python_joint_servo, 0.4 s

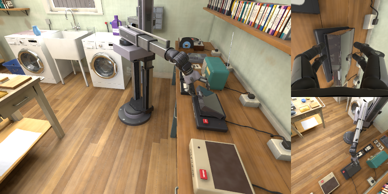R joints -83 146 182 32 -67 -58, 37 910 114, -44 44 -79, -55 56 62, 73, tips 18 -45 146, 18 44 146, -18 44 146, -18 -44 147. Torso joints 777. Camera 757 1310 610, -47 -65 -59, -81 58 0
arm.servo_j([-1.454, 0.146, 0.182, 0.551, -1.176, -1.011])
arm.gripper.move(0.073)
arm.move_thumb(0.018, -0.045, 0.146)
arm.move_index(0.018, 0.044, 0.146)
arm.move_middle(-0.018, 0.044, 0.146)
arm.move_ring(-0.018, -0.044, 0.147)
torso.move(0.777)

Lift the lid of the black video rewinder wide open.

arm.servo_j([-1.457, 0.147, 0.183, 0.626, -1.131, -1.039])
arm.move_index(0.018, 0.045, 0.147)
arm.move_middle(-0.018, 0.045, 0.147)
arm.move_ring(-0.018, -0.045, 0.147)
